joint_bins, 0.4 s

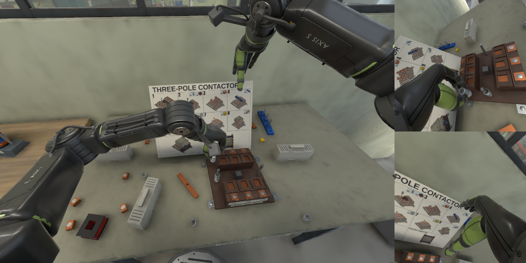R joints 108 23 -78 80 -108 91 -125, 580 -81 325, 0 0 -100, 100 0 0, 96, tips 15 -12 123, 21 106 124, 4 106 125, -13 107 122, -28 104 102. L joints 72 27 -70 117 60 -78 35, 419 -18 128, 0 1 -100, -65 76 1, 11, tips 16 -33 124, 24 -60 125, 6 -58 125, -10 -41 59, -22 -41 53. Torso joints 412. Base. Camera 106 8 535, 71 7 -70, 9 -100 0

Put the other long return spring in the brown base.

128 128 128 128 128 128 128 255 128 128 128 128 128 128 128 128 128 128 128 128 128 128 128 144 63 115 81 115 122 147 0 128 128 128 128 128 128 128 128 128 128 128 128 128 128 128 128 128 128 128
